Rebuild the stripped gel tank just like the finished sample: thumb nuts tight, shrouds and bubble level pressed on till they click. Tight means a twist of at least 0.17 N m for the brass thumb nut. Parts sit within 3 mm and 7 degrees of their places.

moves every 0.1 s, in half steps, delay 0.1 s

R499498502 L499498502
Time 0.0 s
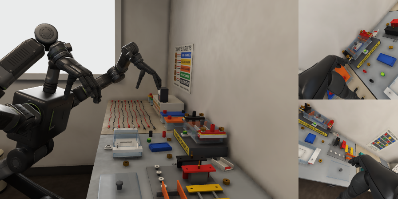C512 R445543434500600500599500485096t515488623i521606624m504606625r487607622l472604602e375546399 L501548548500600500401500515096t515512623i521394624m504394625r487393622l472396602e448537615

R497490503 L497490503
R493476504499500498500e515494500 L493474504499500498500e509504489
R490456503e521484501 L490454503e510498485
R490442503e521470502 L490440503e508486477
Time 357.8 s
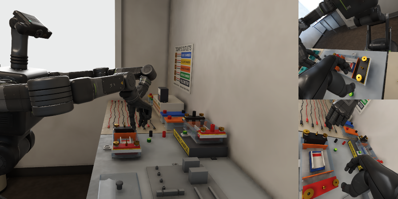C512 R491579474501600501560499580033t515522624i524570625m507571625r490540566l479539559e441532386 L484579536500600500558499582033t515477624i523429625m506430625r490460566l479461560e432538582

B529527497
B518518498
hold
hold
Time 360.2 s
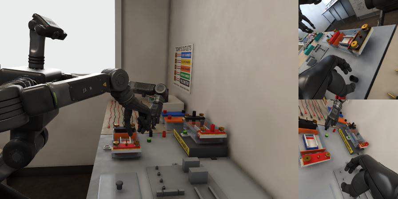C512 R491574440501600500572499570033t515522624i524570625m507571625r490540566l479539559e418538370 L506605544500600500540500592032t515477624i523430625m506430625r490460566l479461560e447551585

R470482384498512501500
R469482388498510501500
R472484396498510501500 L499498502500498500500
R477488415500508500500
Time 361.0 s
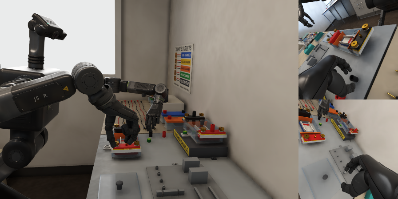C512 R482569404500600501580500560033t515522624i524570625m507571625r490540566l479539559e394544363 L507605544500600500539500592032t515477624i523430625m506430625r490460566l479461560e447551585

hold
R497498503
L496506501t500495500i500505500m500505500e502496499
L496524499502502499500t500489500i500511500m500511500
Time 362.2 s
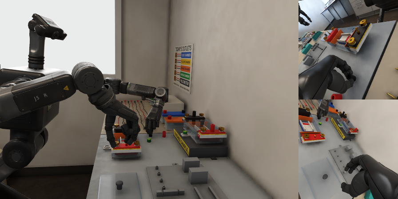C512 R482570404500600500580500560033t515522624i524570625m507571625r490540566l479539559e394544363 L506610544500600501540499591010t515465624i524441625m507440625r490460563l479460557e447553584

Lr500500497l501499498
L499496502r500500497l500500498
L497478503
L496454501m500506497r500499497l500500498
L492422500
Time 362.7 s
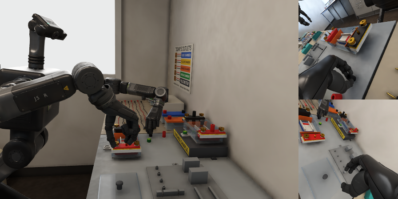C512 R482570404500600500580500560033t515522624i524570625m507571625r490540566l479539559e394544363 L506610544500600501540499591009t515465624i524441625m505441625r490460560l479459554e447552584

L485402498500496500500
L466390491500492500500t502485495r500499499l500499499e480444547
L444398484500488500500e468446565
L417424477498482501500e450460584
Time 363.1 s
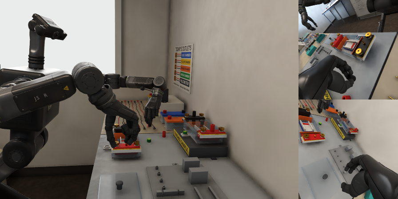C512 R482570404500600500580500560033t515522624i524570625m507571625r490540566l479539559e394544363 L504593543500600501538499592009t515465624i524441625m506441625r490459557l479459552e445545590

L396452470498476501500r499499499l500499499e441478589
L387472467498474501500e438486583
L389480466498474501500e442486570
L405494470498478501500e452492552
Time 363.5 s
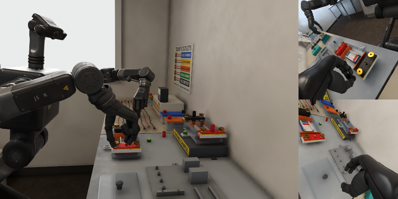C512 R482569404500600500580500560033t515522624i524570625m507571625r490540566l479539559e394544363 L486581538501600501525499597009t515465624i524441625m506441625r490458556l478458551e435538606

L425510477498484501500e464498537
L455524487498490501500
L481532497
L496522501
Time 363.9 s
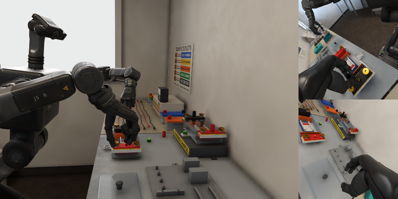C512 R481570404500600500580500560033t515522624i524570625m507571625r490540566l479539559e394544363 L471582533501600500513500599009t515465624i524441625m506441625r490458556l478458551e427537614

hold
L499500502
hold
hold
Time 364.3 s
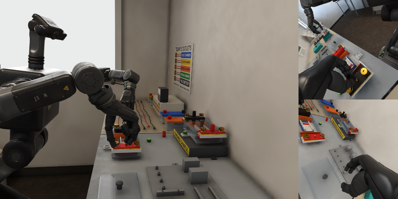C512 R482570404500600500580500560033t515522624i524570625m507571625r490540566l479539559e394544363 L471585533500600500513500599009t515465624i524441625m506441625r490458556l478458551e427539615

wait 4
L501502502
L501504502
L501510502
L498514501500502500500
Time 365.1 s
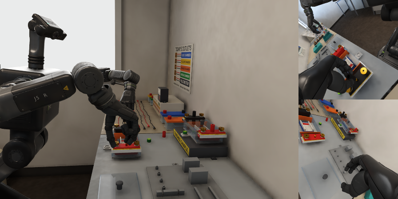C512 R482570404500600500580500560033t515522624i524570625m507571625r490540566l479539559e394544363 L471586533500600500513500599009t515465624i524441625m506441625r490458556l478458551e427539615

L498522501
L499526502
L499528502
L497524503
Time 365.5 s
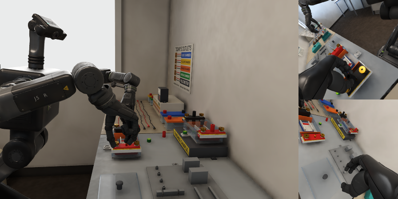C512 R482570404500600500580500560033t515522624i524570625m507571625r490540566l479539559e394544363 L471589533500600500514500599009t515465624i524441625m506441625r490458556l478458551e427541615

L498514501
L499506502
hold
hold
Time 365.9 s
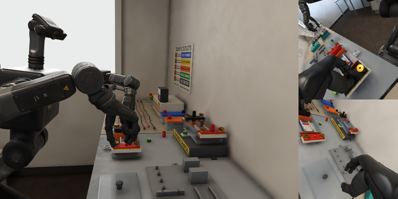C512 R482570404500600500580500560033t515522624i524570625m507571625r490540566l479539559e394544363 L471594533500600500514500599009t515465624i524441625m506441625r490458556l478458551e427543615

hold
Lt501492498i499504499m500503499
Lt499500500i500501500m500501500
Lt500501500i500499500m500499500
Lt500501500i500498500m500498500
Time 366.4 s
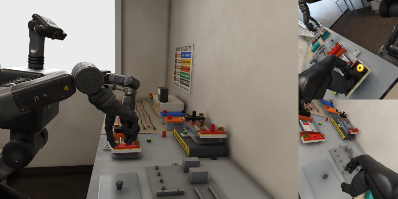C512 R482570404500600500580500560033t515522624i524570625m507571625r490540566l479539559e394544363 L471594533500600500514500599011t515466624i524441625m506441625r490458556l478458551e427543615

Lt500502500i500498500m500498500
Lt500502500i500497500m500497500
Lt500507500i500493500m500493500r500500503l501502502
Lr500501504l500501502
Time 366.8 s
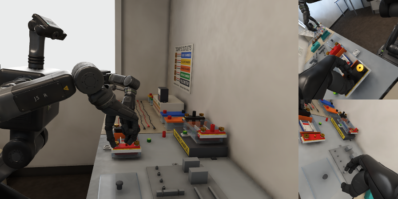C512 R482570404500600500580500560033t515522624i524570625m507571625r490540566l479539559e394544363 L471594533500600500514500599016t515469624i524438625m506437625r490458556l478458551e427543615

Lr500503504l500501504
Lm501498500r500501505l500501503
L498488499l501502505
L497468497500498500500i499500500r500500504
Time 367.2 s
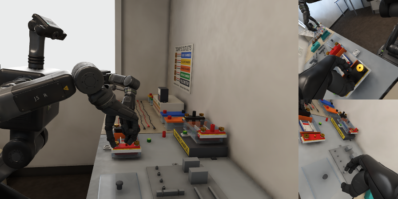C512 R482570404500600500580500560033t515522624i524570625m507571625r490540566l479539559e394544363 L471594533500600500514500599028t515474624i524432625m506432625r490460562l478460555e427543615

L496460486l501501503
L495472472r500500502e513478486
L493490469r500500502l500500501
L496502478l500500501
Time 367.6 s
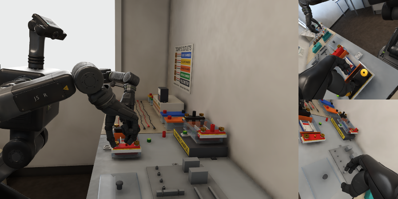C512 R482569404500600500580500560033t515522624i524570625m507571625r490540566l479539559e394544363 L471588529500600500513500599028t515475624i523432625m507431625r490460565l479461559e428540613

L498510492
L498514501500500500500
L497518503
L497524503
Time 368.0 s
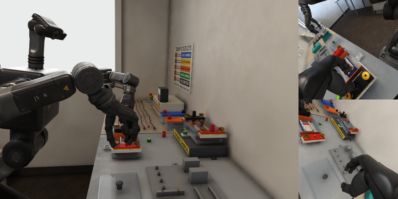C512 R482570404500600500580500560033t515522624i524570625m507571625r490540566l479539559e394544363 L470590527500600500513500599028t514474624i523432625m507431625r490460566l479461559e430540612

L496528501
L497528503t502501501
L495528504t503502501
L493528506t504502502
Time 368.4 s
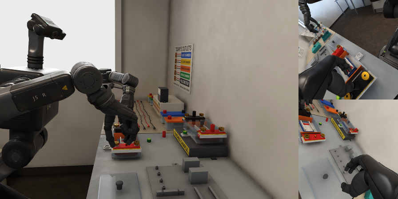C512 R481569404500600500580500560033t515522624i524570625m507571625r490540566l479539559e394544363 L470590527502600501513499599027t512473623i523432625m507431625r490460566l479461559e430540612

Lt505503502
L499526504t506503502
L503526503t507503502
L505528503t508504502
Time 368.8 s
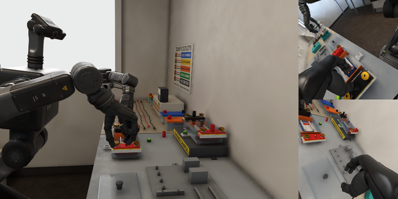C512 R481569404500600500580500560033t515522624i524570625m507571625r490540566l479539559e394544363 L470590527502600501512499599027t512473623i523432625m507431625r490460566l479461560e430540612

L503520503
L497508505t507504502
L496496507
L496490509
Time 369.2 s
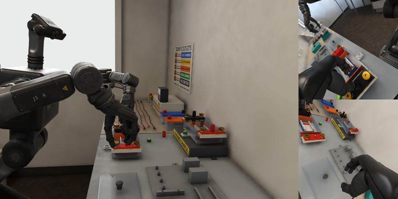C512 R481570404500600500580500560033t515522624i524570625m507571625r490540566l479539559e394544363 L471590527501600501513499599028t516474625i523432625m507431625r490460566l479461560e430540611

L499490519t503503501
L501492535t501503500
L502496537t496499499e482496517
L500498523t495498499
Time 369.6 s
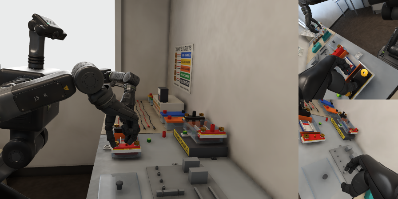C512 R482569404500600500580500560033t515522624i524570625m507571625r490540566l479539559e394544363 L471588530500600501513499599030t520477626i523432625m507431625r490460566l479461560e429541613

Lt496498499
L498498501
hold
L499502502t500497500i500502500m500502500
